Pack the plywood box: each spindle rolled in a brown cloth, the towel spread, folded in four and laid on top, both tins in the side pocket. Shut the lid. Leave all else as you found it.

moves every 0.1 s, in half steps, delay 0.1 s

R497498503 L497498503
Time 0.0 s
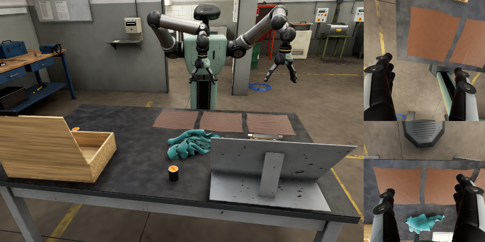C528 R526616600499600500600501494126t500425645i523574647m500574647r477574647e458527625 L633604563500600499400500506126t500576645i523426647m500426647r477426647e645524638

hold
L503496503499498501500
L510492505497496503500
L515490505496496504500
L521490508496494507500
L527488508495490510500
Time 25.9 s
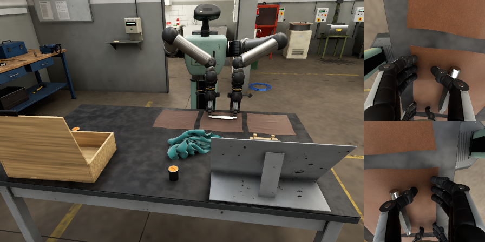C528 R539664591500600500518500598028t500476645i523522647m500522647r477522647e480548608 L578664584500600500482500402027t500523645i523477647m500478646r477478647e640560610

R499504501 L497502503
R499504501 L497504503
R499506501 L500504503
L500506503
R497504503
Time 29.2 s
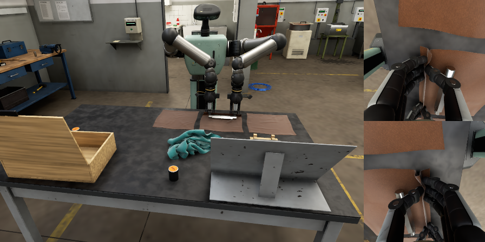C528 R538665588500600500518500598001t500490646i523504647m500508647r477502647e480549608 L578664581500600500482500402000t500510645i523498647m500492647r477497647e638561608

R497504503t500511495i500496498m500493497r500494497 Lt500483492i500506496m500510496r500506496
Rt500522489i500492495m500488495r500489494 Lt500473485i500510493m500515493r500511493
Rt500531481i500488492m500482492r500484491 Lt500470482i500512493m500518492r500513493
Ri500490494 L500504503
Ri500494497r500487493 Li500504498
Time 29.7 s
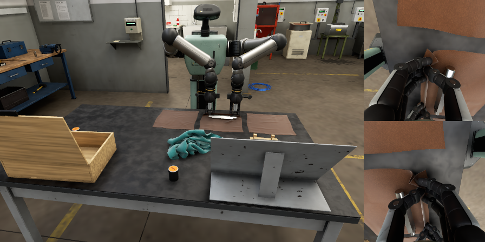C528 R538665588501600500518500598000t500492645i523492640m500509647r477497645e480549608 L577664580500600500482500402000t500507644i523509640m500491647r477502644e638561608

Rt500528482 Li500501500r500509495
hold
R496502504 L503502503
R494498503 L503498503
R494494500 L503494500
R494486497 L502486496
R495482494501502501500m500479491 L499480493
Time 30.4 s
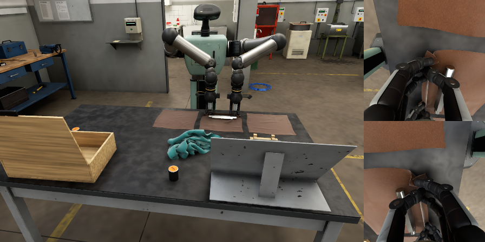C528 R539664587501600500518500598000t500494644i523490639m500511648r477496645e480548608 L577663580500600500482500402000t500506644i523509640m500490648r477502644e638560608

R493480490504502502500 L499478490501498499500m500521491
R492480486504500502500 L498480486504498499500
R491480481506500500500 L499482482506500497500
R489484480506500500500 L499484479506500497500
R489488480507500499500 L496486479506500497500
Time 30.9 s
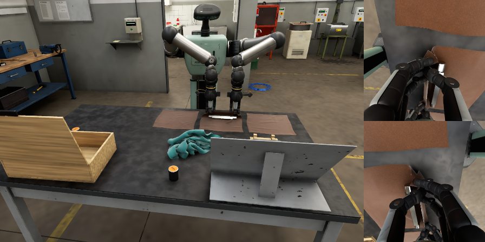C528 R538659582500600504518496598000t500495644i523490639m500511648r477496644e480547609 L576658576501600504482504402000t500505644i523510640m500489648r477502643e635558607

R489490480507502499500 L496490479509500497500
R489492477508502500500 L498492477509498497500
R489496477508500500500 L499496476509498497500
R489498477510500499500 L499498476509500497500
R489500477509500497500 L499498476509500497500
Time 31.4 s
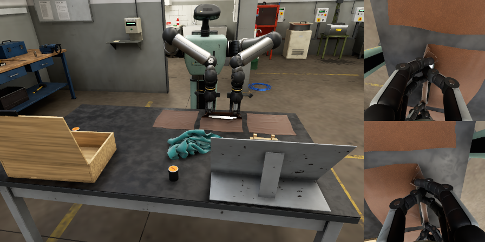C528 R537657576502599512518487598000t500495644i523490639m500511648r477496644e481549608 L575657569502599512482512402000t500505644i523510640m500489648r477502643e627558604

R489502474507502499500 L498500474509498497500
R488504476508502500500 L498502474509498497500
R489504477510500499500 L498504477509500497500e451498486
R491504478510500499500 L498504477509500497500e449498487
R489504480508502500500 L499504479507498499500e452502487
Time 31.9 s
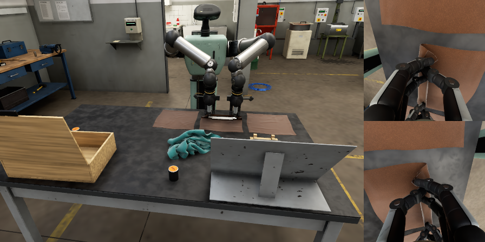C528 R536658569503598521517479596000t500495644i523490639m500511648r477496644e485553607 L573658562504598520482521404000t500505644i523510640m500489648r477502643e616558600

R492506483506502500500 L499504482506498497500e456506489
R492504486504500499500 L501502483504500499500e461508490
R493502490504500499500 L500504489504500499500
R493502493 L502502493
R494502497501502501500e509520495 L503502497
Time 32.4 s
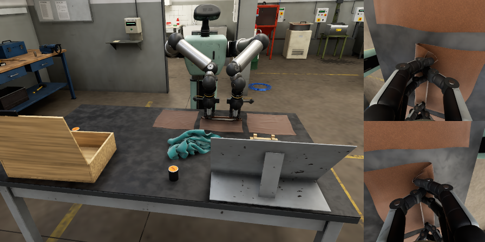C528 R535659565504597525517475595000t500495644i523490639m500511648r477496644e489556606 L573659559504597525482525405000t500505644i523510640m500489648r477502643e609559599

R494502500 L504500499
L503500500
R493500501500500500500
L503500500501498499500
hold
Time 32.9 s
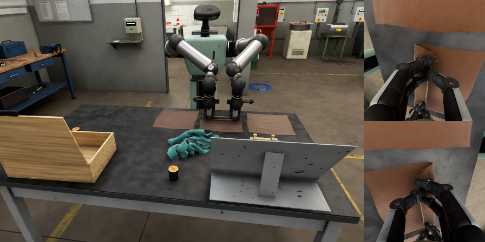C528 R535659565504597526517474595000t500495644i523490639m500511648r477496644e489558606 L573659558504597525482526405000t500505644i523510640m500489648r477502643e608559598

hold
R494500500t500523485i500502501m500480491r500492495 L503500500499500499500t500477485i500499500m500520491r500507496
R493500498t500507494i500515505m500494496r500507500 L504500496t500492493i500487504m500508495r500494500
R492500494t500483500i500530507m500512498r500527502 L504498493t500514500i500474506m500490498r500482502
R492500491499502501500t500473502i500534506m500520499r500532502 L503498492497498500500t500526502i500470506m500484499r500477503
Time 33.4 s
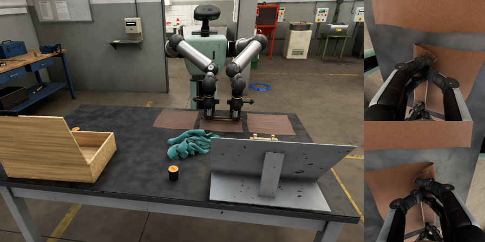C528 R534660564504597526517474595000t500494642i523502644m500513647r477504645e490558606 L573659557505597525482526405000t500506642i523500643m500488646r477496644e607560598

R495498494t500467502m500522499r500528501 L500496492t500529502i500471504m500481500r500472502
R499494496496500501500t500478501i500520501m500515500r500519500 L499494493496500501500t500519502m500487501r500481502
R499492496493500501500t500489500m500506500 L499492496494500500500t500509500m500494500r500490500
R497490497493500501500i500507500r500504500 L497490497492500500500t500502500i500496500m500499500
R497490500493500501500 L497490500492500500500
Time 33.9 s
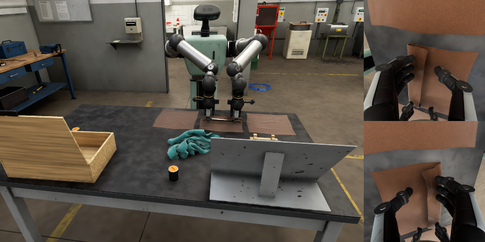C528 R534659562503597522518478596050t500466645i523531647m500533646r477533646e490557606 L573658555504597522483522404042t500531645i523472647m500471647r477471647e608559598

R497490500493500501500 L499490501491500503500
R497488500490500501500 L499490501491500503500
R499486501490500501500 L500488500490500501500
R500484503489500502500 L500484503490500501500
R500484506489500502500 L500482506489500502500
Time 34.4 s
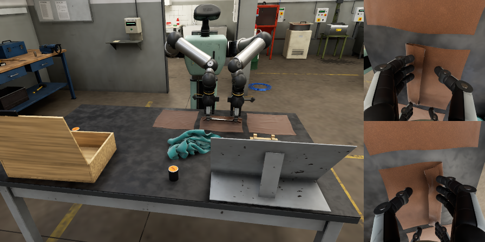C528 R533656561501599513518487598050t500465645i523533647m500533647r477533646e486553607 L573655554503599513482513402042t500531645i523471647m500471647r477471646e614556601

R500482508489500502500 L500482508489500502500
R500482508489500502500 L500482508489500502500
R498482507487500501500 L498482507489500502500
R498484507490500501500 L498484507490500501500
R500486506493500501500 L498486507493500501500
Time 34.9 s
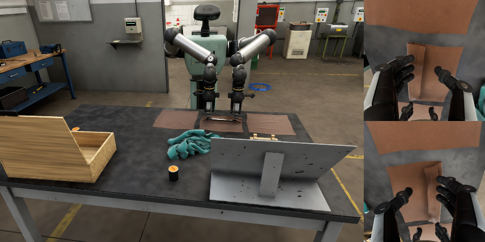C528 R534651562500600503518498598050t500465645i523533647m500533647r477533646e483548609 L573651555501600502482502402042t500531645i523471647m500471647r477471646e622553604

R500492506496500501500 L498490504494500500500
R498496504497500500500 L500496503
hold
hold
hold
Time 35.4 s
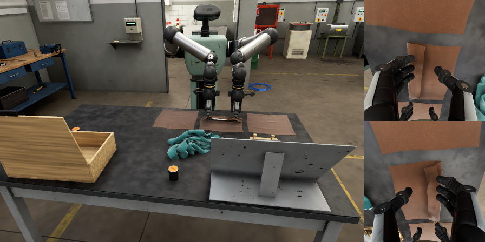C528 R534650562499600500518500598050t500465645i523533647m500533647r477533646e482547609 L573650555501600500482500402042t500531645i523471647m500471647r477471646e623552605

R501500504 L503494497499500501500
R505500506 L510490490496500501500
R508500509 L518486481494500500500
R511500512 L522482474494500500500
R514502512 L527478467493500501500
R517504512 L531474463490500501500
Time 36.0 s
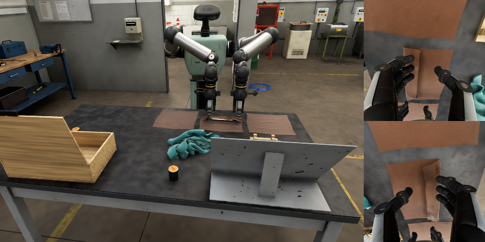C528 R536651564499600500518500598050t500465645i523533647m500533647r477533646e483547609 L577647550500600496482496402042t500531645i523471647m500471647r477471646e626551606

R519504512 L534472460489500502500
R519504512 L535472459489500502500
R520504509 L537474460490498501500
R520506506 L534474460490498501500
R520506506 L532474459489500502500
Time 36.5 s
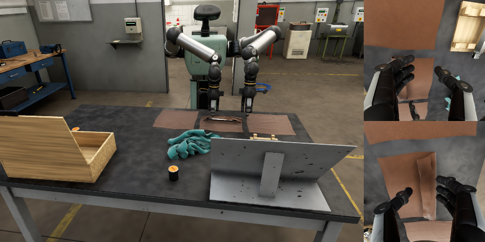C528 R542652566499600500518500598050t500465645i523533647m500533647r477533646e488549609 L587640538498599487483487402042t500531645i523471647m500471647r477471646e630549608

R520504506 L531474457489500502500
R521506508 L528480454487500501500e504514496
R520506506 L524490453487500501500
R518506505 L520500448484500501500
R518508505 L514504445483500502500
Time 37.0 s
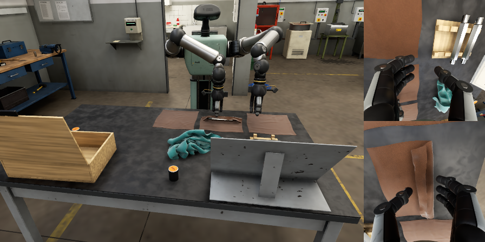C528 R548654567499600500518500598050t500465645i523533647m500533647r477533646e492551609 L595636524496597476483476404042t500531645i523471647m500471647r477471646e631552608

R517508506 L513506444483498502500
R515508505 L512506442483498502500
R513510502 L510506444483500502500
R511514500 L512508445483500502500
R508516500 L511514451486500502500
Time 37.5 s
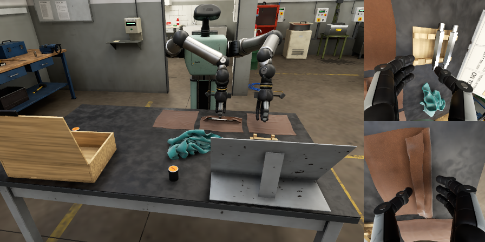C528 R552657567499600500518500598050t500465645i523533647m500533647r477533646e497554608 L599638508494592462485461409042t500531645i523471647m500471647r477471646e630557605

R506516500 L507518458487500501500
R503514500 L501526469
R501512499 L496530479496500501500
R499512499 L495528486
R500510500 L497524491
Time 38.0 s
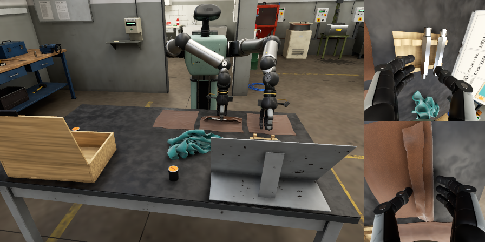C528 R554662566499600500518500598050t500465645i523533647m500533647r477533646e499557608 L600645498492589456485455412042t500531645i523471647m500471647r477471646e626564602

R500506500e504518496 L497518494
R499502501e500518494 L497512497
hold
hold
hold
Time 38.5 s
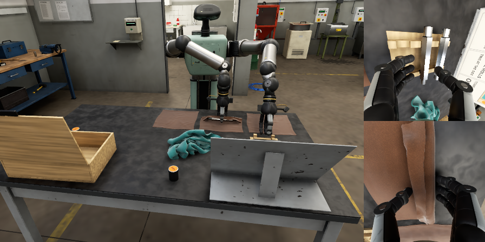C528 R554663566499600500518500598050t500465645i523533647m500533647r477533646e498559607 L600649496492589455485455412042t500531645i523471647m500471647r477471646e625566601

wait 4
L496498504
hold
hold
hold
R497498494
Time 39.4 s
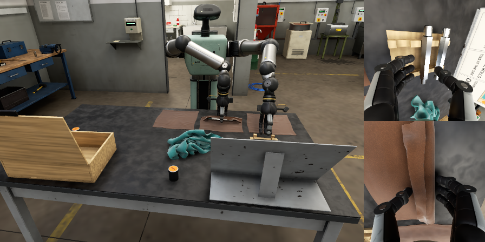C528 R554663566499600500518500598050t500465645i523533647m500533647r477533646e498559607 L600649496492589455485455412042t500531645i523471647m500471647r477471646e625566601

R496498487
R495496486
R495492489
R496490490
R495490489
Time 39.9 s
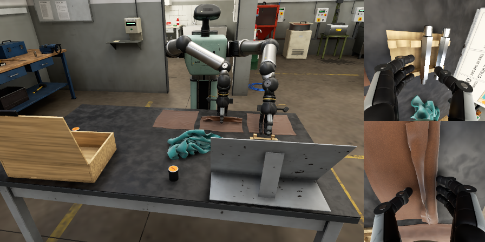C528 R554662563499600500518500598051t500465645i523533647m500533647r477533646e500560607 L600649496492589455485455412042t500531645i523471647m500471647r477471646e625567601

R495490489
R495490486
R495492486
R495494486
R493494484e511520498
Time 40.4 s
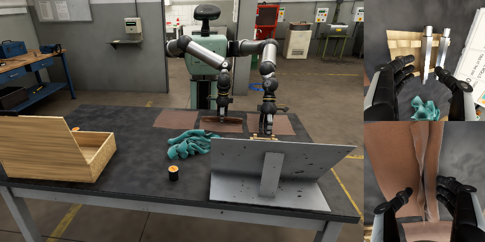C528 R553660559499600500518500598051t500465645i523533647m500534647r477534646e501560607 L600649496492589455485455412042t500531645i523471647m500471647r477471646e625567601

R493494484r500499500e511522498
R495496486m500498499
R495496486r500498500
R496496484
R495496483
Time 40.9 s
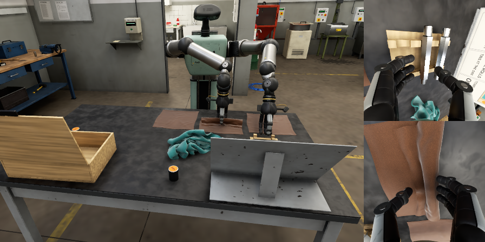C528 R552660554499600501518500598051t500465645i523533647m500533646r477533647e504563607 L600649496492589455485455412042t500531645i523471647m500471647r477471646e625567601

R493498484
R493502484m500499500
R493502484
R493502484
Rm500499500
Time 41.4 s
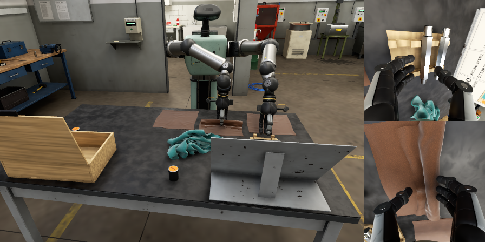C528 R551659549499600501518500598050t500465645i523534647m500533646r477533647e507565608 L600649496492589455485455412042t500531645i523471647m500471647r477471646e625567601

R496502498m500499501
Ri500498499
hold
hold
Ri500499500
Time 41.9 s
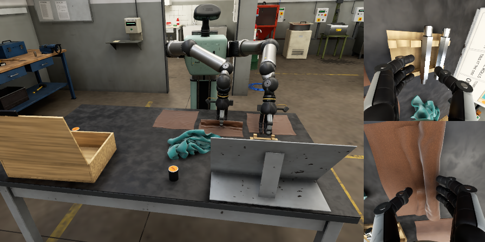C528 R551659548499600501518500598051t500465645i523533646m500533647r477533647e508566608 L600649496492589455485455412042t500531645i523471647m500471647r477471646e625567601

hold
R497500500
R496496496
R496494493
R495494491i500500501
R495496491
